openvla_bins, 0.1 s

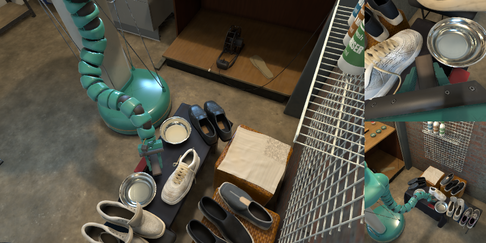R -126 213 1102, 20 94 27, -97 23 -8, 41. Camera 1094, -7 -56 -83

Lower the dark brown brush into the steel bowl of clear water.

121 133 118 125 121 132 82
